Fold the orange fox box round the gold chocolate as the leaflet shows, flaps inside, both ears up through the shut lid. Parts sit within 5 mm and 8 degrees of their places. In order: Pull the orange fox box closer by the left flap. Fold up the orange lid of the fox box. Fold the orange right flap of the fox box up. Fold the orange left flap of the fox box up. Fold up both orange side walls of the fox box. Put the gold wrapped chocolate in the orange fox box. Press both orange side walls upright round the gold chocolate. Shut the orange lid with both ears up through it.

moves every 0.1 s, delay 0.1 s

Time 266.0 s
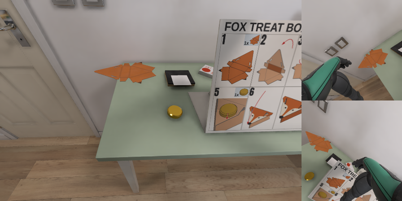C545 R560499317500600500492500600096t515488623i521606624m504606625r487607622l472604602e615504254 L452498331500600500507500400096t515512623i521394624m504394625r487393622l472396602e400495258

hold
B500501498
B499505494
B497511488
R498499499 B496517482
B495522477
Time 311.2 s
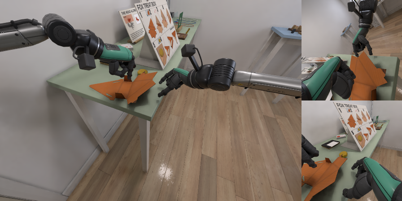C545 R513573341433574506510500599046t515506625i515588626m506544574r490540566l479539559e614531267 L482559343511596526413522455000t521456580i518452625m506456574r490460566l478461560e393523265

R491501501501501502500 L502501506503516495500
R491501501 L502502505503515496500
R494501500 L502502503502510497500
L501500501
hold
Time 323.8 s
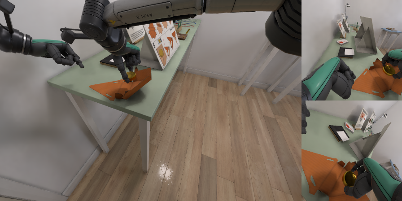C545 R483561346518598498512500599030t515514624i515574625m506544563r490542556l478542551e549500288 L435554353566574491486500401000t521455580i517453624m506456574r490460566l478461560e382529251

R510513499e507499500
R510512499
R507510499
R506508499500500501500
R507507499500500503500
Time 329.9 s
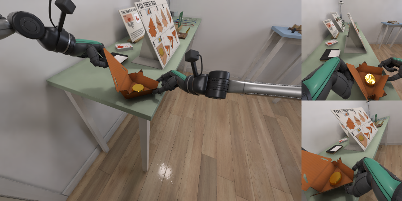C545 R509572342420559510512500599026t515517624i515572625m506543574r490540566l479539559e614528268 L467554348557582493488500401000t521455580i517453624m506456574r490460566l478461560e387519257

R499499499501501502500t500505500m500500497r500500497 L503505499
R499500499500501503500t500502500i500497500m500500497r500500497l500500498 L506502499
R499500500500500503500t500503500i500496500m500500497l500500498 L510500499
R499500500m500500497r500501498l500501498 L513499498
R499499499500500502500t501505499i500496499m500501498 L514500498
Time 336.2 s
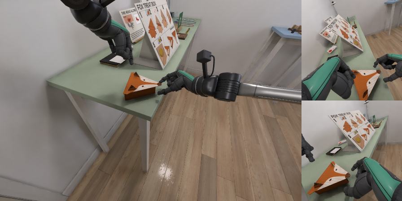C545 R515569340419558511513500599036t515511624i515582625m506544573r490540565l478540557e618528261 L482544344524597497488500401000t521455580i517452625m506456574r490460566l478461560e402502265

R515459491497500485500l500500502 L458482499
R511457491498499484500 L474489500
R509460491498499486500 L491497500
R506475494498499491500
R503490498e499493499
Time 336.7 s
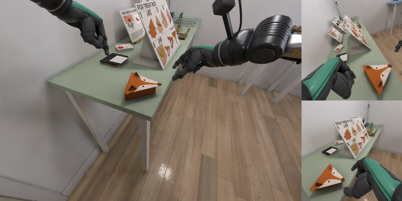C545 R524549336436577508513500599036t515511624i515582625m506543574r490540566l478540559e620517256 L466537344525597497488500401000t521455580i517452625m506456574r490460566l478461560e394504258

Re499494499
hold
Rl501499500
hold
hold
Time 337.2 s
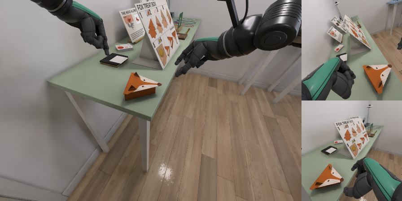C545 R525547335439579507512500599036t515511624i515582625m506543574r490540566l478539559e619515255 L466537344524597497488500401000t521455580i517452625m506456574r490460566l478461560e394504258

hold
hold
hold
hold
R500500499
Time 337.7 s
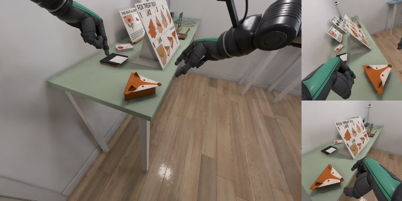C545 R525547335439579507512500599036t515511624i515582625m506543574r490540566l479539559e619515255 L466537344524597497488500401000t521455580i517452625m506456574r490460566l478461560e394504258

hold
hold
hold
hold
hold
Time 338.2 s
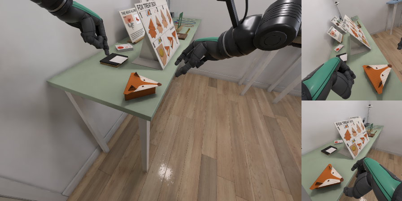C545 R525547335439579507512500599036t515511624i515582625m506543574r490540566l479539559e619515255 L466537344524597497488500401000t521455580i517452625m506456574r490460566l478461560e394504258

done
